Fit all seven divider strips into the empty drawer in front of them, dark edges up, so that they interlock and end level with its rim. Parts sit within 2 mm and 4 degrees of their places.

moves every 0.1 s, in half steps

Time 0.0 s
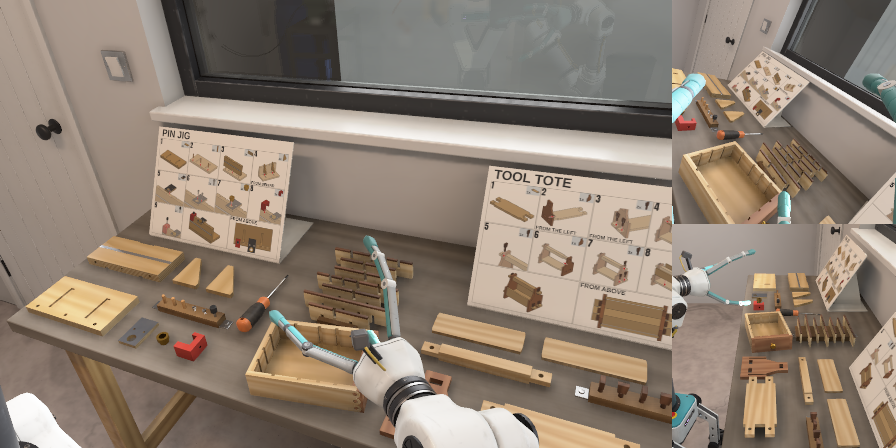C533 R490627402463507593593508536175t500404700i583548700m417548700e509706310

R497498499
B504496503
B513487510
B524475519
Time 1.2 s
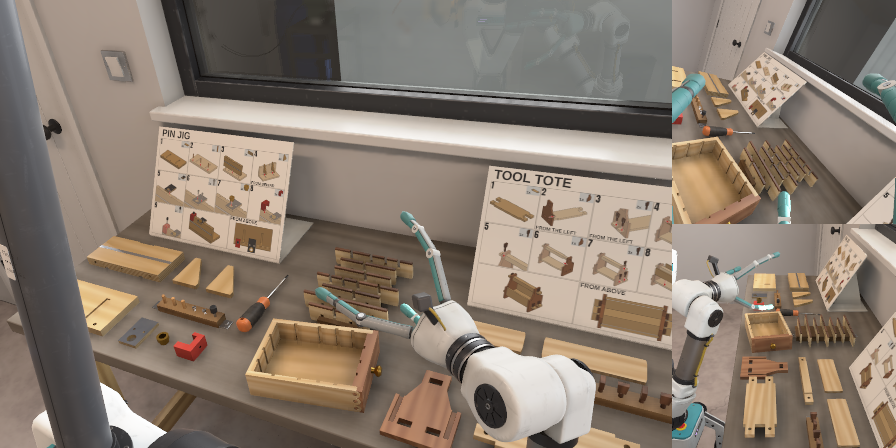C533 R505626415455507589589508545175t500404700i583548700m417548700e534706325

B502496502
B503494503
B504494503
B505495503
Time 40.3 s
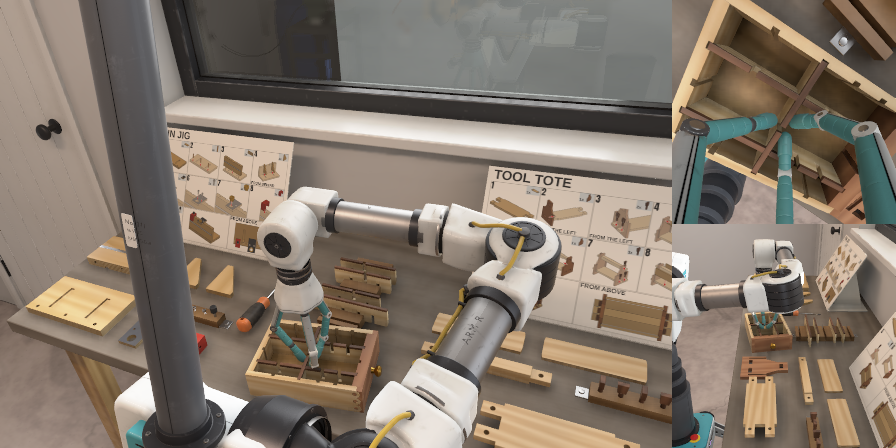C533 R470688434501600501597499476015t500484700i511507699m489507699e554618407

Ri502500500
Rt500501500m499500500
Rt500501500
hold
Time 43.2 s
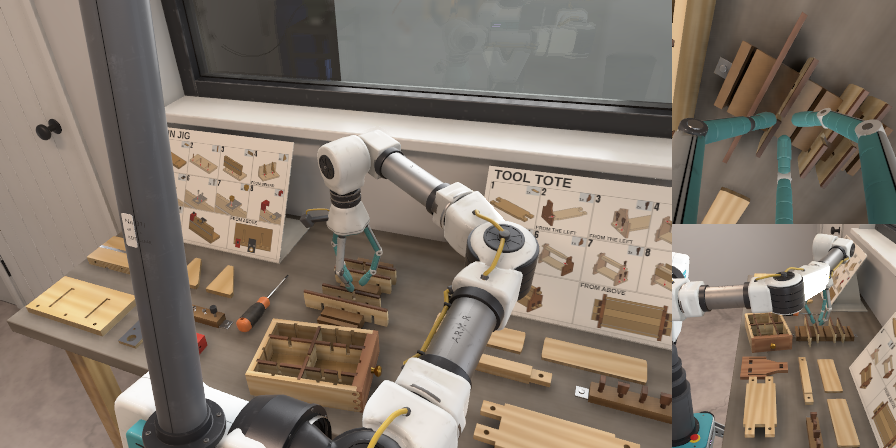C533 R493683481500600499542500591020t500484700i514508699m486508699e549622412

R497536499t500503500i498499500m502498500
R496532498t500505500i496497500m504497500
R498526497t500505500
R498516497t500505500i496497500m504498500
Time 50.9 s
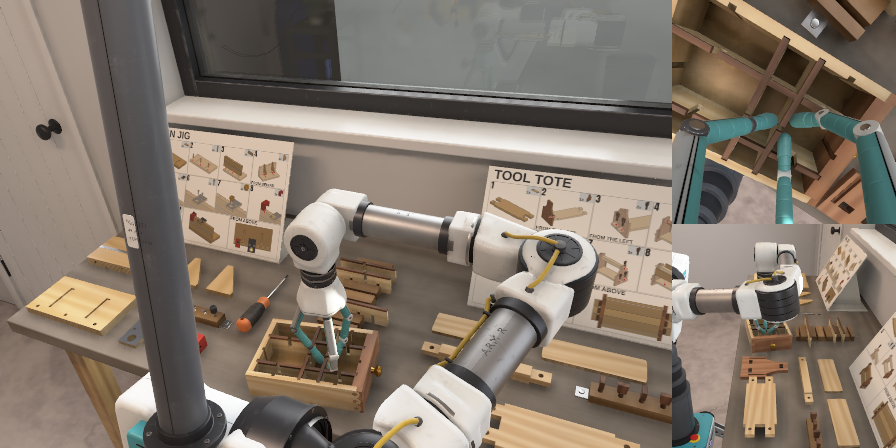C533 R479688431498600502596502473016t500485700i512507699m488507699e564619399

R499458503500496500500m495502501
R506442529502482499500m497501501
R516438561502462499500m500499500
R527454594501442497500
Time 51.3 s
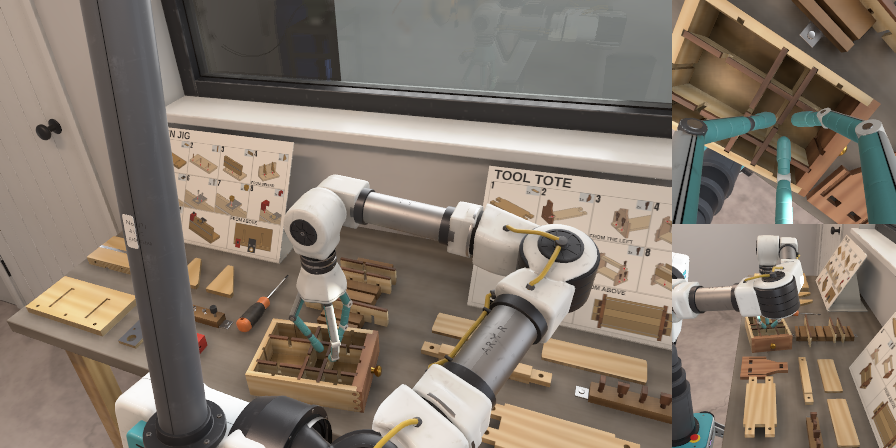C533 R480683433498600503597502478021t500483700i514508699m484509700e563616399

R534472617501426497500m502499500
R538488629500418496500m501500500
R540496635501414497500e473512528
R541498637500412496500e464510533
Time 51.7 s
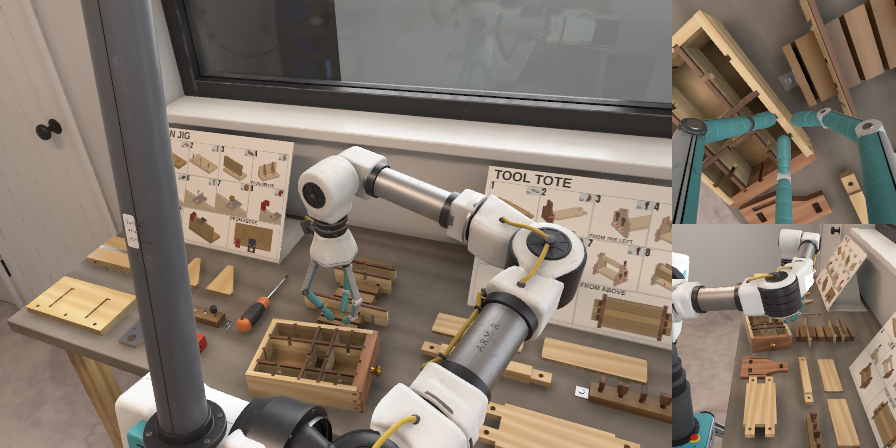C533 R485678451499600502599501515020t500483700i514508699m486508700e560618403

R541498637501412497500
R541498637501412497500
R540500635501414497500
R539502633501414497500
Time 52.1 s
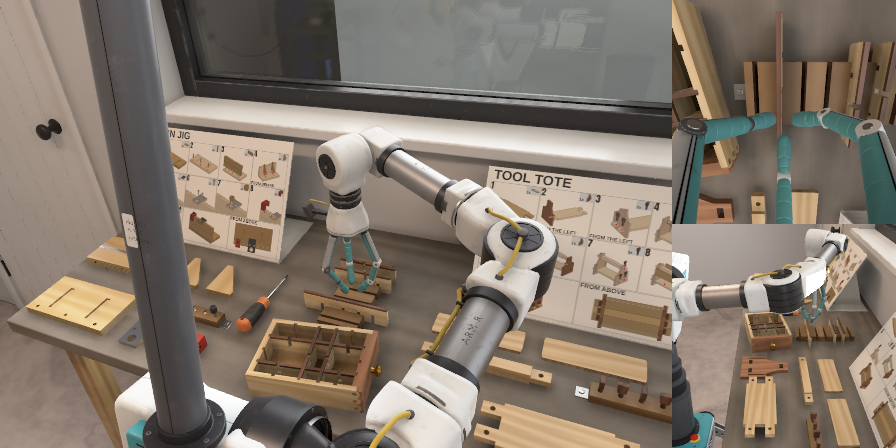C533 R493678475499600500578501563020t500483700i514508699m486508700e552619409

R537506627501418497500
R530516603501432497500
R523524577502448499500
R513520544
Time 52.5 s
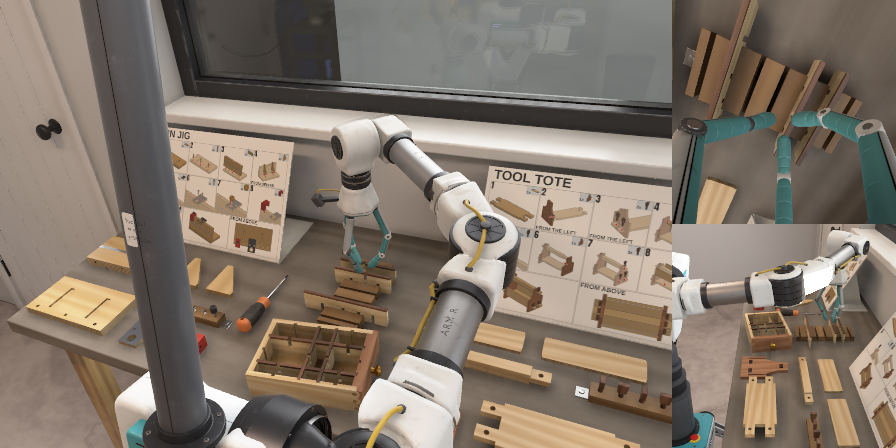C533 R498680493500600499548501588020t500483700i514508699m486508700e542620416

R506512522502484499500
hold
hold
R499498498502500499500
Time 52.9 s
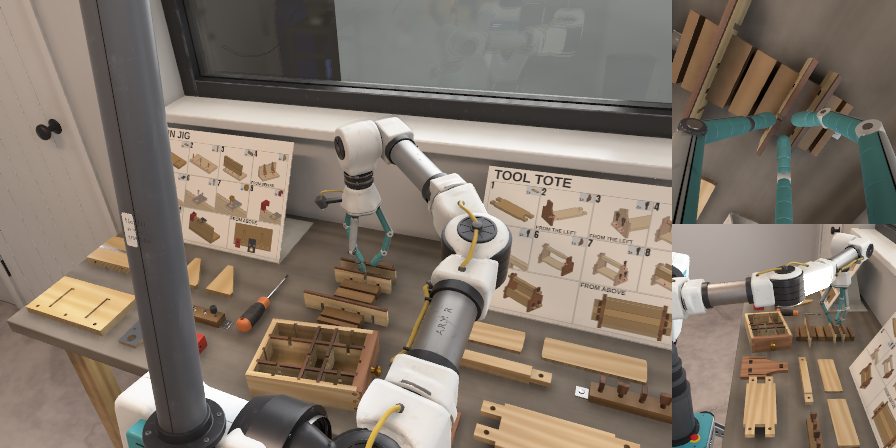C533 R500682496500600499542501591020t500483700i514508699m486508700e540621417

hold
hold
hold
R495508499
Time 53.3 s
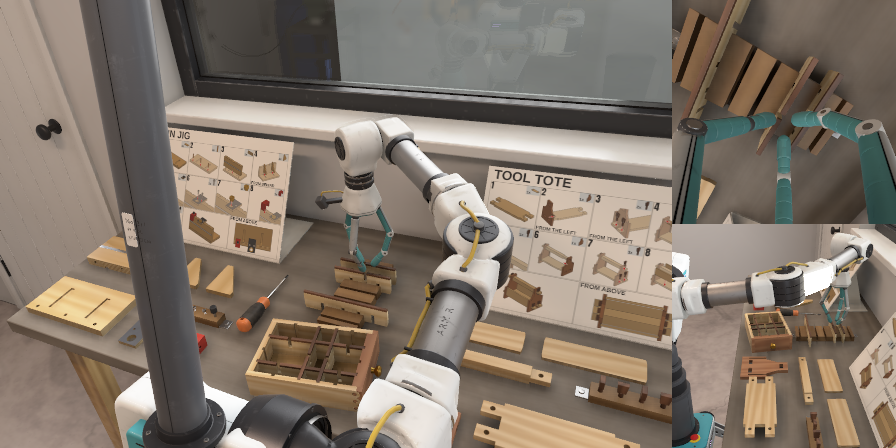C533 R500682495500600500542500591020t500483700i514508699m486508700e541621417

R495518499
R496530498
R497534499t500503500i498499500m503498500
R499532498t500505500i496498500m505497500
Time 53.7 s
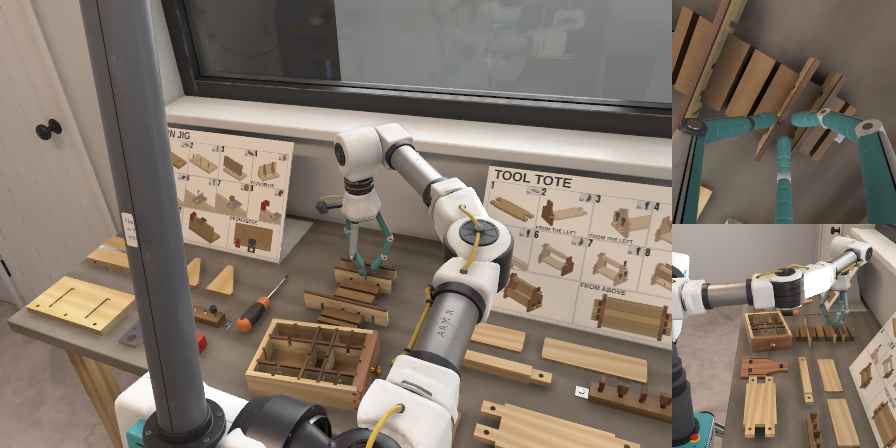C533 R500686495500600500542500591019t500484700i513508699m486508700e541623417

R496526498t500505500
R496518498t500505500i496498500m505497500
R497510499t500505500i496498500m505497500
Rt500501500m505497500
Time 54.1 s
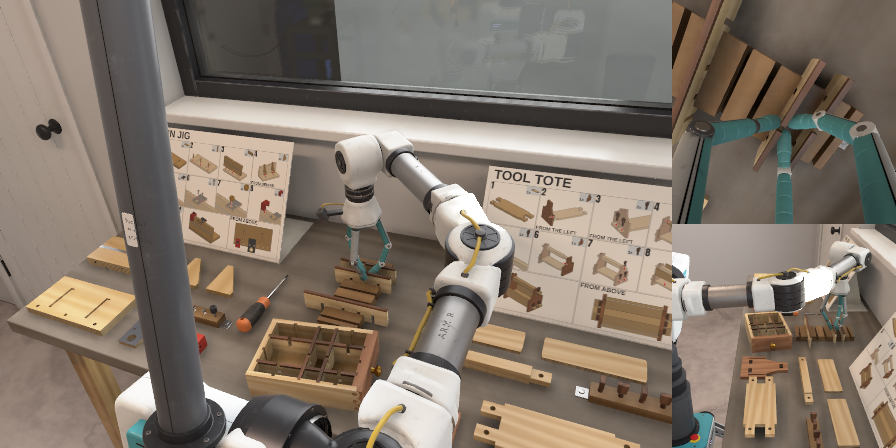C533 R499689495500600500542500591008t500489700i509506699m491505700e542625417

Ri501500500m505496499
Rt500505498i498498499m504497498
Rt500510497i492495497m508494496
Rt500514495i487492494m513491493
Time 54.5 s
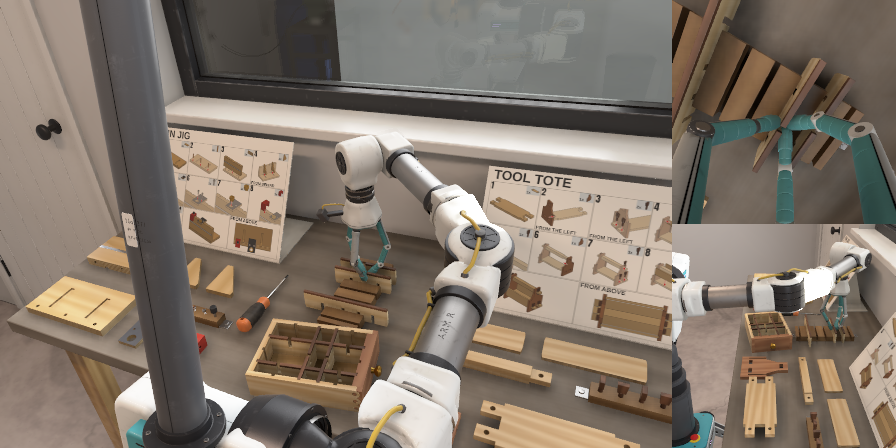C533 R500690496500600500542500591004t500490700i507505699m495504700e542625417

hold
Ri490492495
R497496499i489493495
R497492499
R497478499
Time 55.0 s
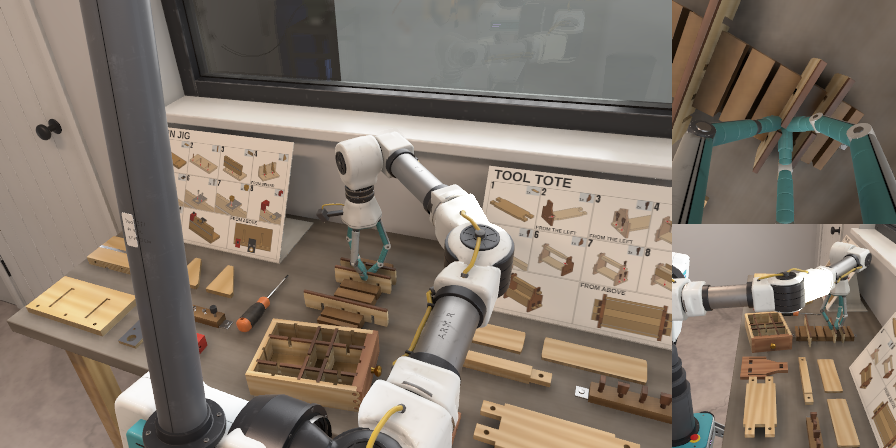C533 R500690496500600500542500591001t500491699i505504698m496504699e542625417

R496462498
R496432498
R495408491500504500500
R489404462500522500500
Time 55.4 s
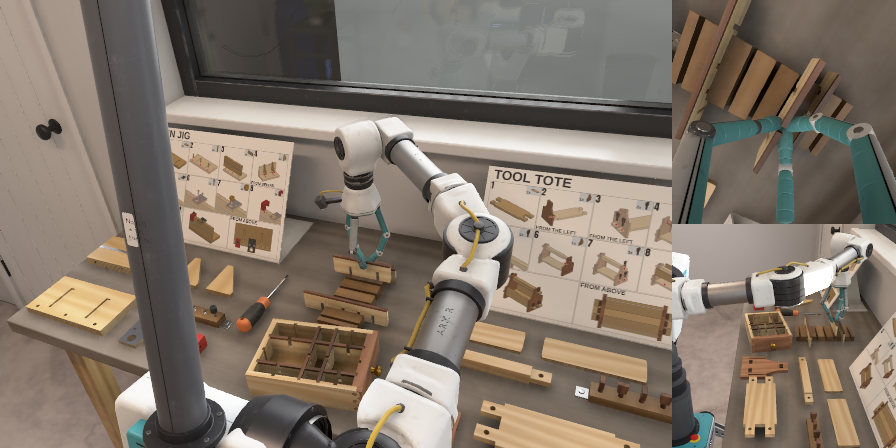C533 R499680495500600500543500590001t500491699i505504698m496504699e541621417

R484416428500542500500
R480446393500562500500
R477468374500576500500
R473486362500582500500
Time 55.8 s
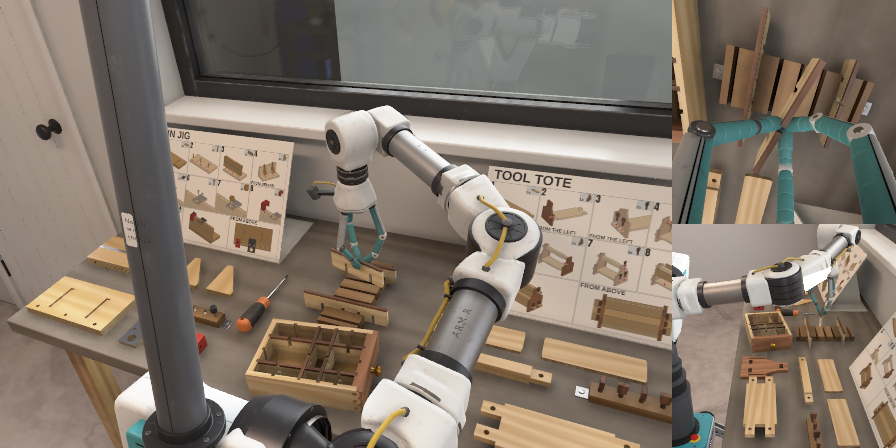C533 R497671480500600501569499572001t500491699i505504698m496504699e549616411

R472494358498584501500e568492447
R472498358498584501500
R472498358498586501500
R470500359498586501500
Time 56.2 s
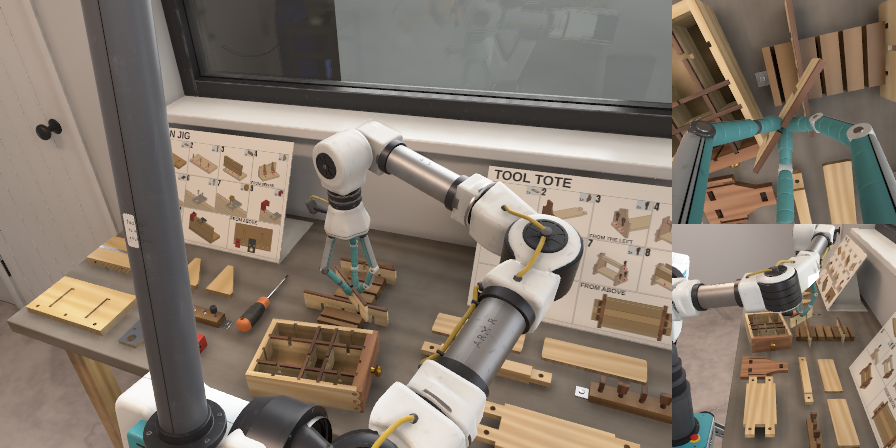C533 R493671461500600501592499540001t500491699i505504698m496504699e559614402

R470498359498586501500
R471500363497584502500
R473504371497578502500
R478514394497564502500e527494467
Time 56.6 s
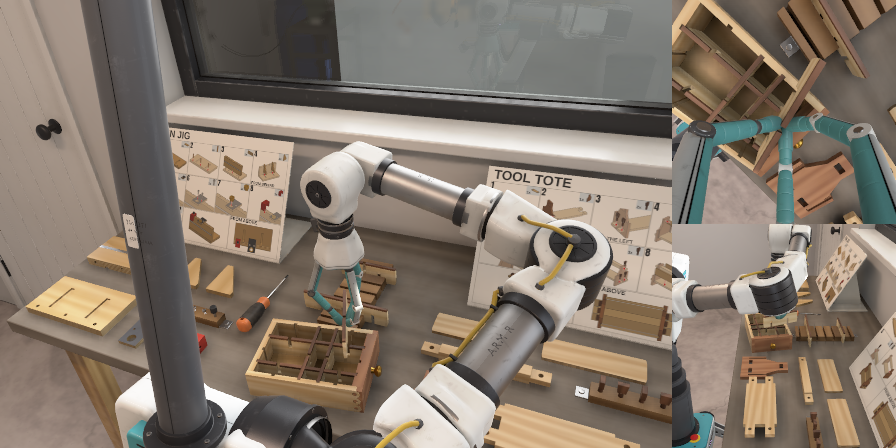C533 R488672437500600501600500492001t500491699i505504698m496504699e565613395

R483520422497548499500
R490518452497530499500
R493510476
hold
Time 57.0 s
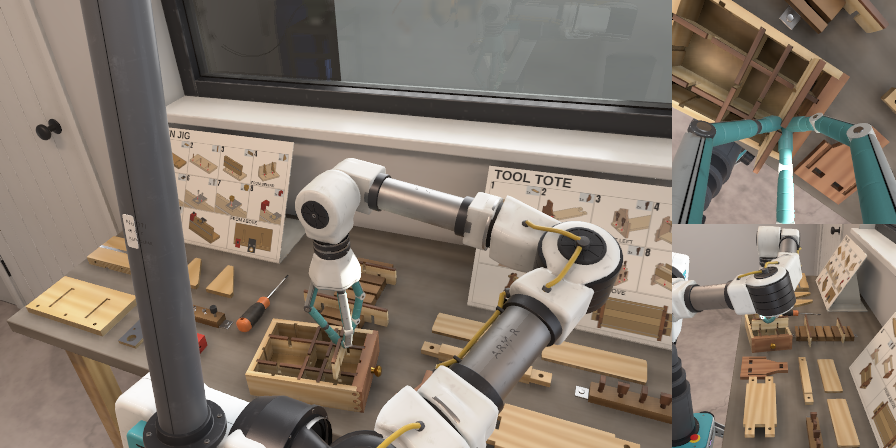C533 R487674429500600500597500475001t500491699i505504698m496504699e567612393

hold
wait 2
R497504499
R497510499500502500500
R497514499
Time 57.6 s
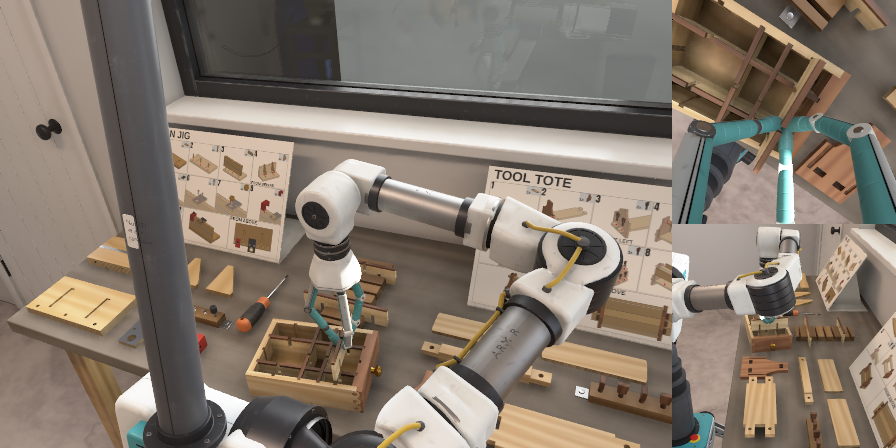C533 R487675429500600500597500474001t500491699i505504698m496504699e567612393

R497514499
R497512499
R497512499502500499500
R497512499
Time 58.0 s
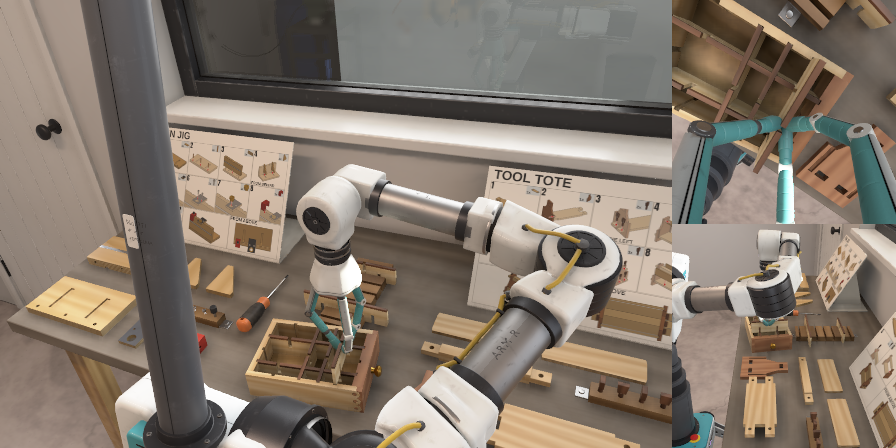C533 R487677429500600500596500474001t500491699i505504698m496504699e567613393

R497512499
R497510499
R497510499
hold
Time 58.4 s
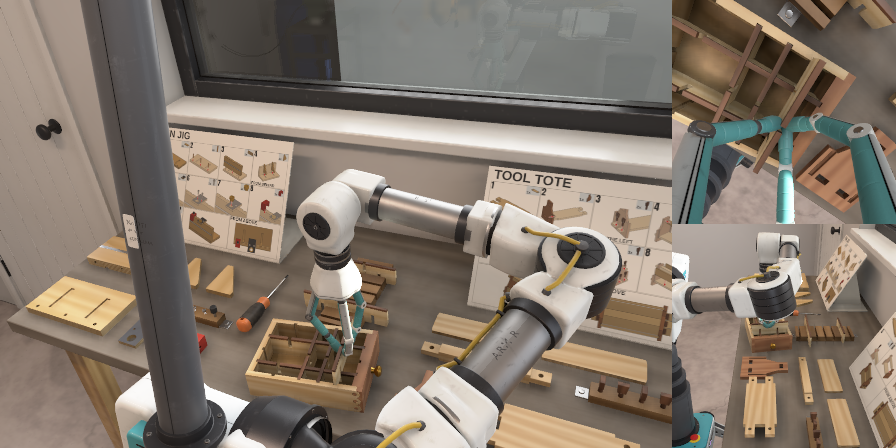C533 R487679429500600500597500474001t500491699i505504698m496504699e568614393

hold
hold
hold
R497502499
R497508499
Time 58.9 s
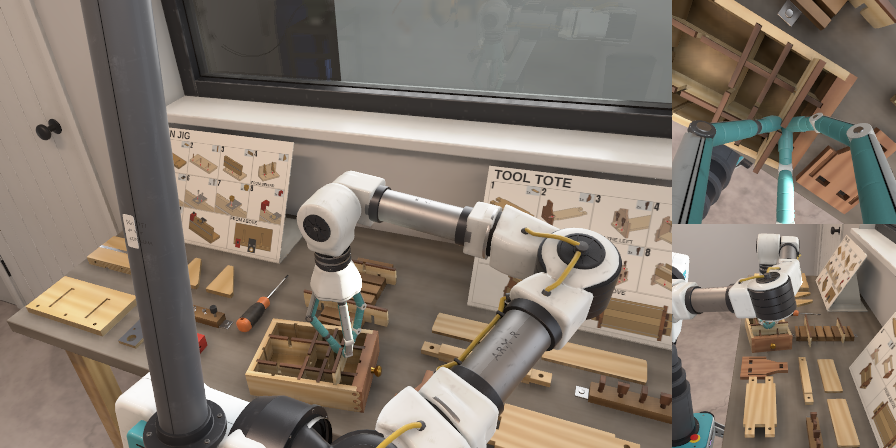C533 R487680429500600500596500474001t500491699i505504698m496504699e568615393

R496514498
R496520498
R497522499
R497524499
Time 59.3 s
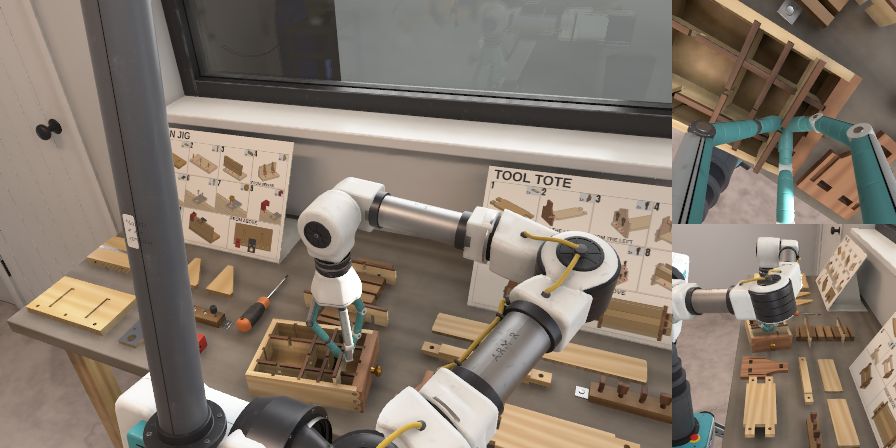C533 R487683429500600500596500474001t500491699i505504698m496504699e568616394

R497524499
R497524499
R497520499
R497516499t500509497i492494497m508494496
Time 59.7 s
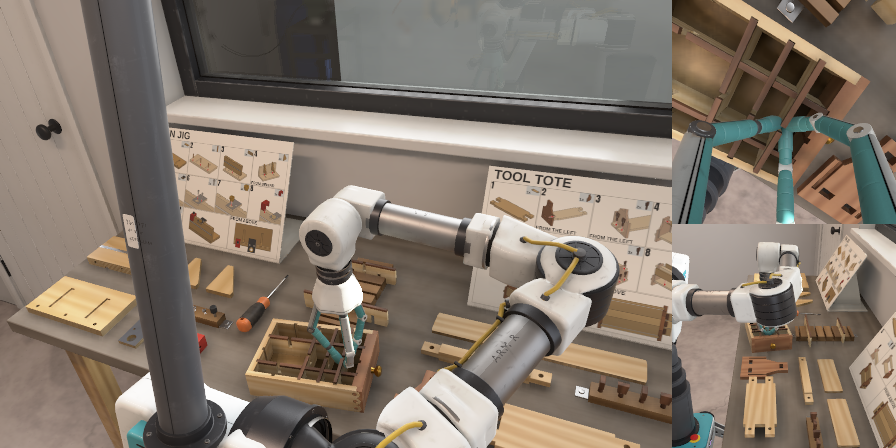C533 R487687429500600500596500474001t500491699i505504698m496504699e568618394

R496512498t500503499i497498499m503498499
Rt500499500i501500500m499500500
Rt500499500i501500500m499500500
Rt500498500i502501500m498501500
R497498499t500498500i502501500m498501500
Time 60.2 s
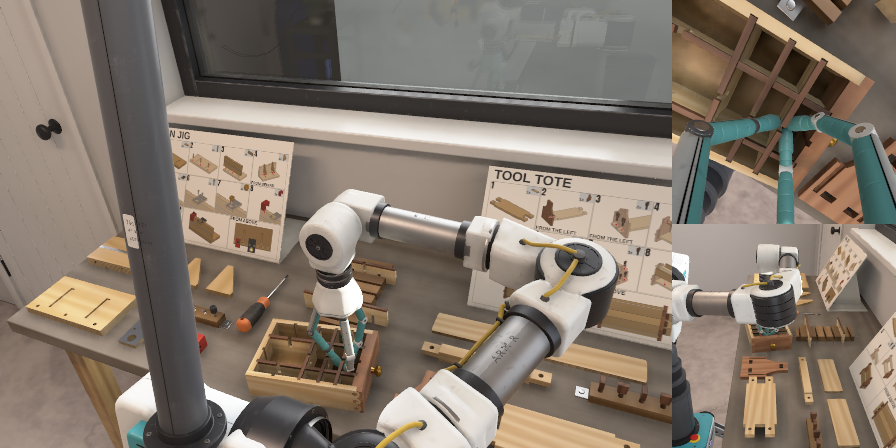C533 R487689429500600500596500474007t500489699i507506699m494506699e568619394

Rt500496500i504502500m496502500
Rt500498500i503501500m497501500
Rm496501500
Ri501500500m497500500
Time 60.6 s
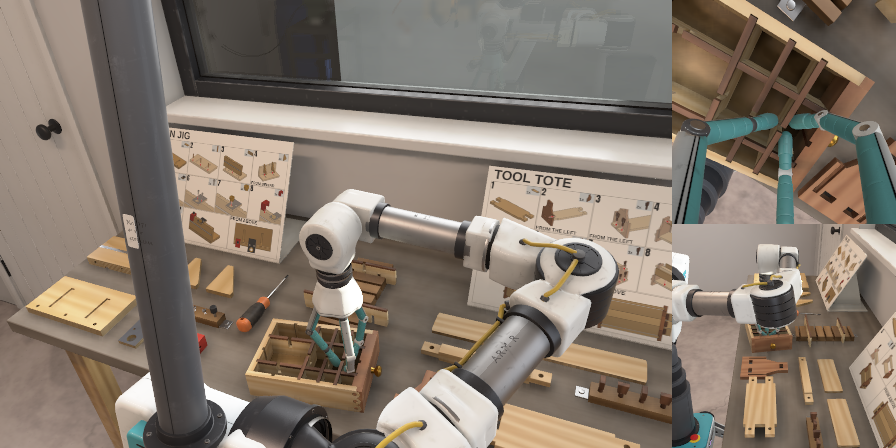C533 R487689429500600500596500474013t500486700i510507699m490507699e568619394

Ri502500501m497500500
hold
hold
R497476499t500498500i502501500m497501500
R499452505500504500500
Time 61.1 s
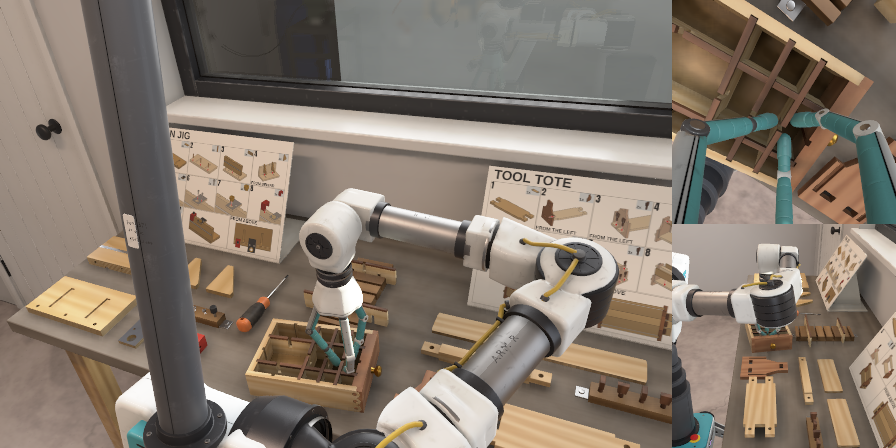C533 R487687429500600500596500474017t500485700i513508700m487508699e568619394

R504436537500526500500t500498500e492462498
R508438575500552500500
R515456613500576500500
R519476636500592500500
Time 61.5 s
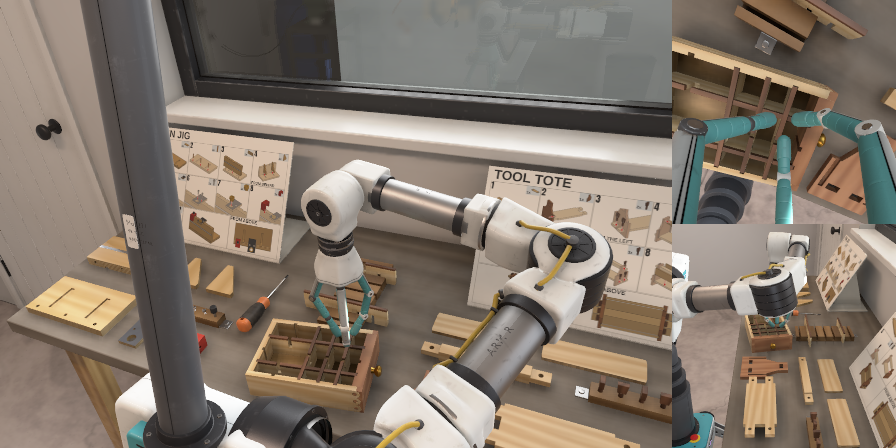C533 R488679441500600500586500449020t500484700i514508700m486508699e566613395

R521490646500600500500
R521496651502604499500
R522498653502604499500
R522498653502604499500
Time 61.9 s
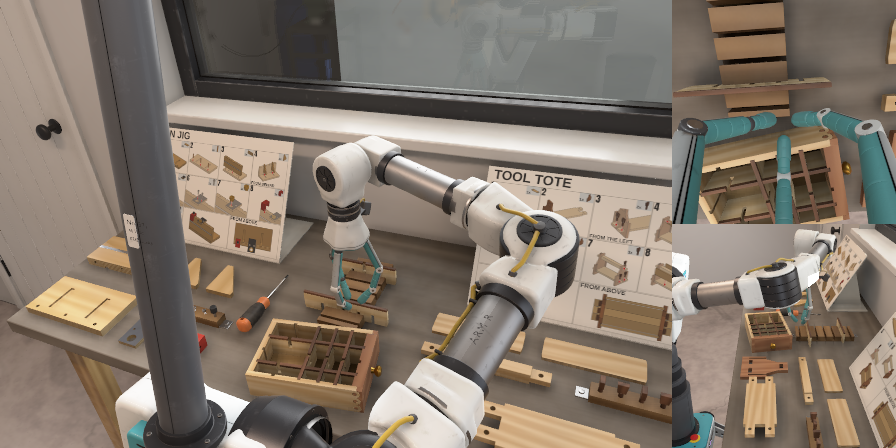C533 R492678464500600499546499411020t500484700i514508700m486508699e558613403

R522498653502604499500
R521498651502604499500
R520502649503602498500
R519506643503598498500
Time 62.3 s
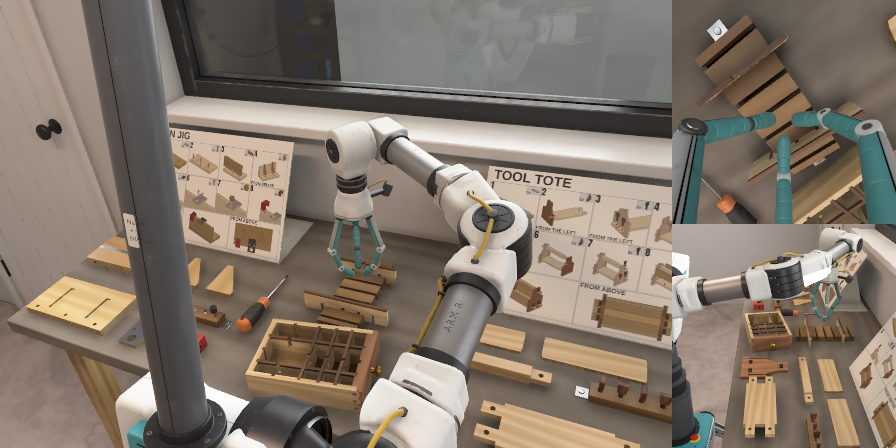C533 R496678488499600499492499400020t500484700i514508700m486508699e546613412

R517516621503582498500
R513524590503562498500
R507520554503538498500
hold
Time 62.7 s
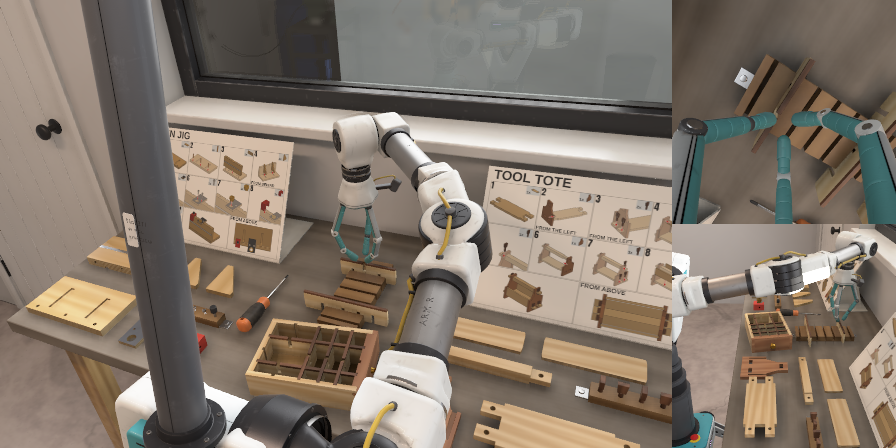C533 R498682502500600499460499408020t500484700i514508700m486508699e534616419

R500504507502508499500
hold
hold
hold
R496508498
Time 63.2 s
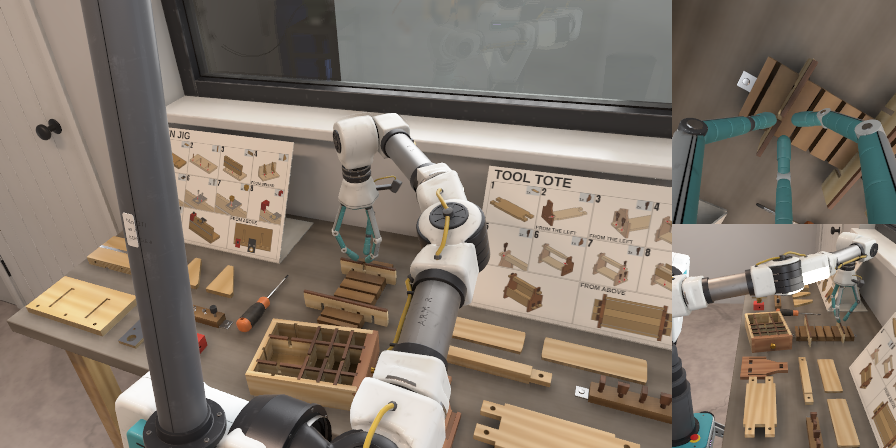C533 R499682503500600500458500409020t500484700i514508700m486508699e533616420

R495518499
R495530499
R497534499t500503500i497498500m502499500
R497532499t500505500i496497500m504498500
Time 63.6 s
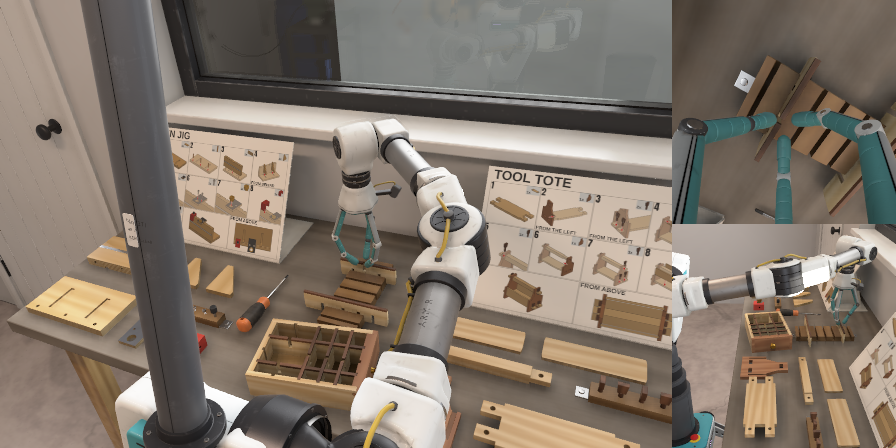C533 R498685503500600500458500409020t500484700i514508700m486508699e533618420

R499526498t500505500i496497500m504498500
R497518499t500505500i495497500m504498500
Rt500505500i495498500m504498500
Rt500501500i495497500m504498500
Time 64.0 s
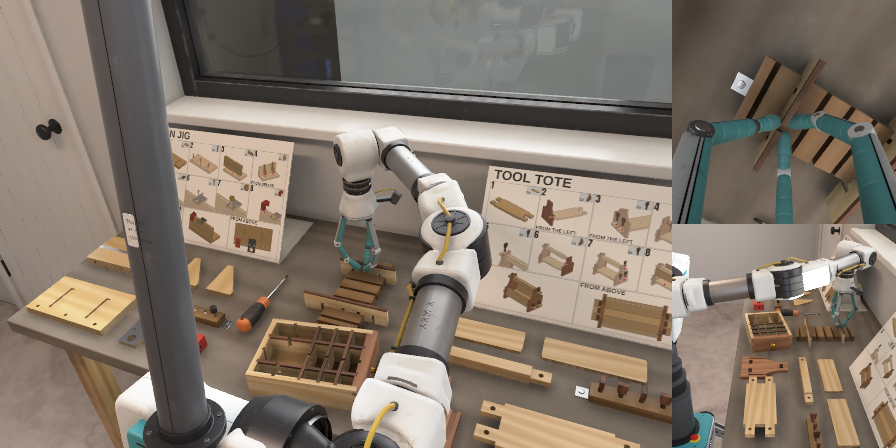C533 R498690503500600500458500409007t500490700i508505700m491506699e534620420

Ri501500500m504497500
Rt500499499m504497500
Rm504497500
Rt500505499i495496498m503497498
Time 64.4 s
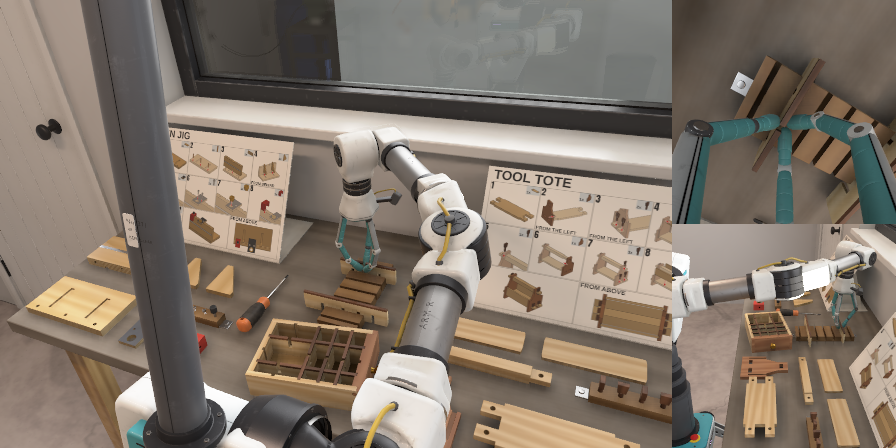C533 R498690503500600500458500409006t500488700i508505700m495504700e534620420

Rt500509498i489493496m508495496
Rt500513496i485491494m512492494
Rm513491493
R498494497
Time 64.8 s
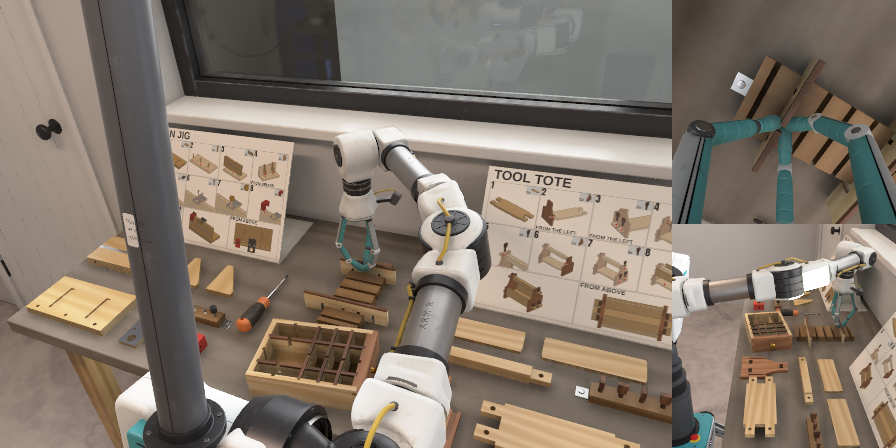C533 R498690503500600500458500409001t500491699i505504699m496504699e534620420

R498480497t500508497i491494496m508494496
R498462497
R497434499
R494410494500496500500
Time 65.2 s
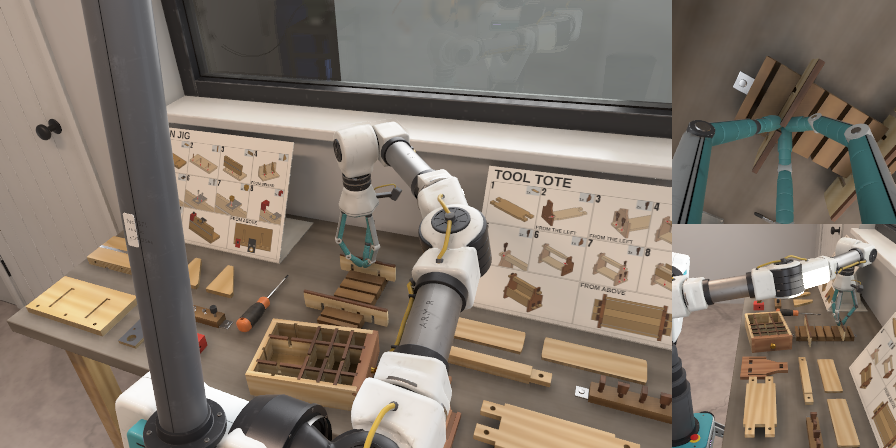C533 R498686503500600500458500409002t500491699i505504699m496504699e533618420

R479404469500478500500
R460414438500454500500e525452476
R444444408500432500500e546460468
R435468390500418500500
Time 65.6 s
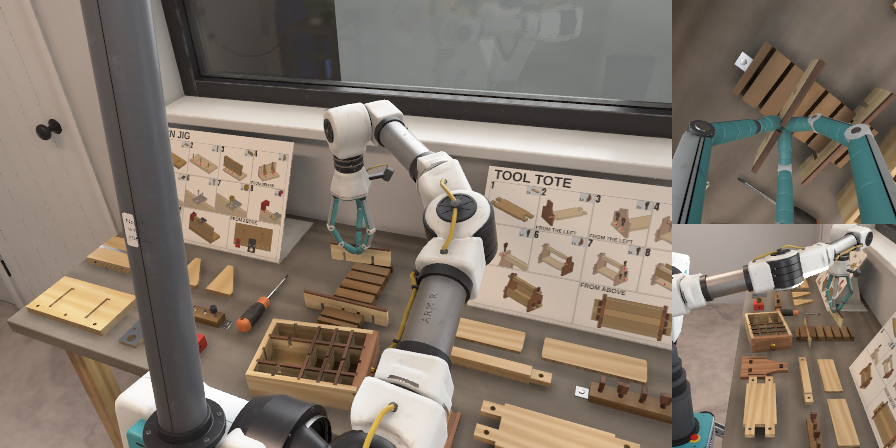C533 R495673498500600500471500404002t500491699i505504699m496504699e536610417

R428486382500412500500
R426494379498410501500t500509497i490493496m509493496
R426496379497410499500t500510496i488492495m511493495
R425498377497410499500t500512496i487491494m512492494
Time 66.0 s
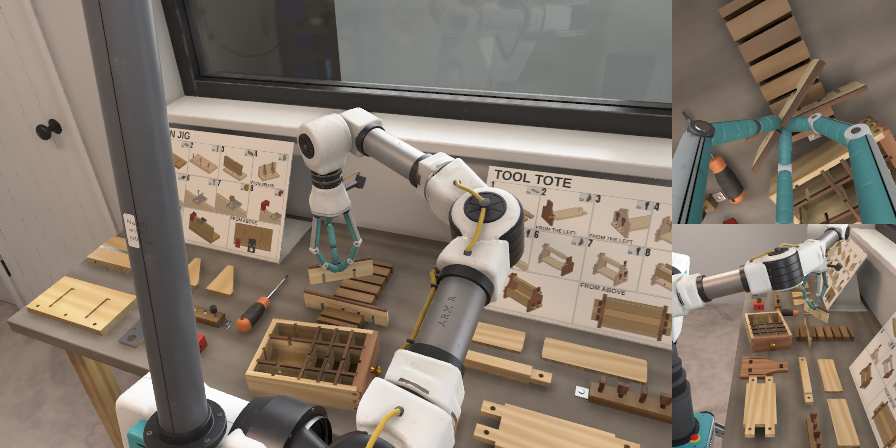C533 R483671478500600501523501403001t500491699i505504699m496504699e544608412

R425500377497408499500
R425498377498408501500t500511496
R426498379498408501500t500508497i491494496m508494496
R426498379498410501500
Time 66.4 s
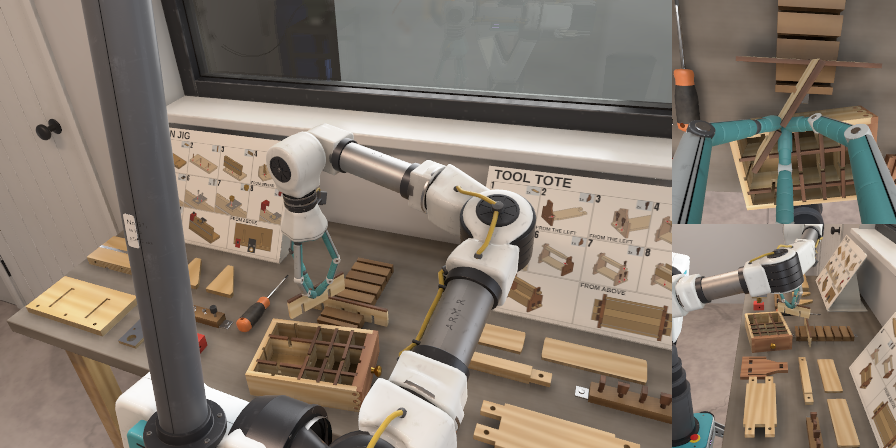C533 R473671461500600500562500421001t500491699i504504699m496504699e546608410

R428502382497412499500
R433506389497416499500
R444514408497432499500e487508510
R458520432498450501500
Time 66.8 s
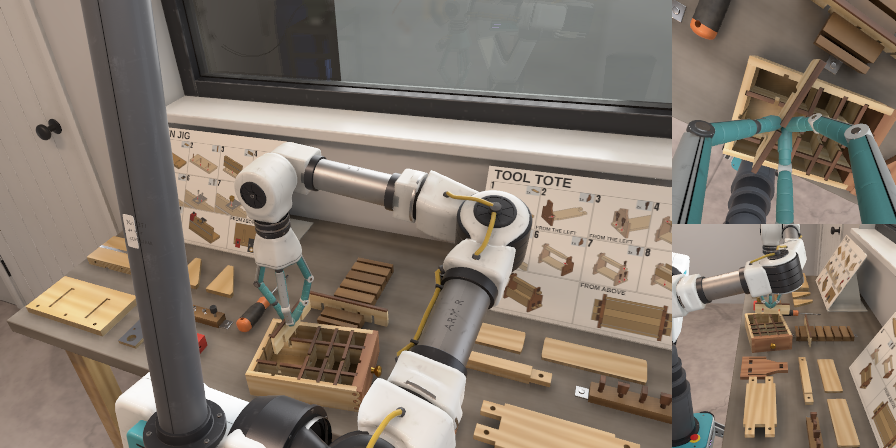C533 R462672442501600500593499462002t500491699i504504699m495504699e544609412

R475516459498470501500
hold
hold
R496500498
